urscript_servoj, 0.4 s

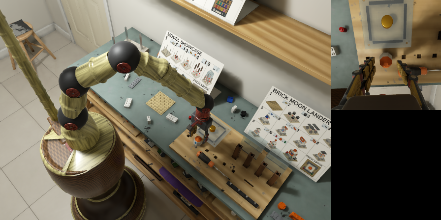R joints 34 17 33 88 0 42 -43, 503 -324 93, 0 0 -100, 15 -99 0, 60. Torso joints 216. Base. Camera -52 -788 1298, 35 47 -81, 79 -61 -1
servoj([0.6011, 0.2995, 0.5701, 1.5437, -0.0021, 0.7257, -0.7526])
rq_move(139)
set_torso([0.216])
set_base([0.000, 0.000, 0.0000])

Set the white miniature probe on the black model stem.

servoj([0.6014, 0.3540, 0.6063, 1.5309, -0.0022, 0.6429, -0.7529])
rq_move(195)
set_base([0.000, 0.000, 0.0003])
